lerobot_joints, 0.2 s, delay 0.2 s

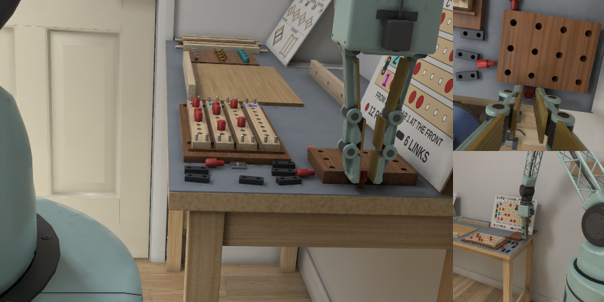R joints 41 41 118 0 22 -41, 534 -444 38, 0 0 -100, -1 -100 0, 19. Torso joints 105. Camera -285 -147 327, 94 -12 -32, -10 -99 6
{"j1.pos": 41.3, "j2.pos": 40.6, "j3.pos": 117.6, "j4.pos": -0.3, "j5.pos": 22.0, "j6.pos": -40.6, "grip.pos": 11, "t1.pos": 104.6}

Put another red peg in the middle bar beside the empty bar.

{"j1.pos": 41.3, "j2.pos": 40.6, "j3.pos": 117.7, "j4.pos": -0.3, "j5.pos": 22.0, "j6.pos": -40.6, "grip.pos": 0, "t1.pos": 104.6}
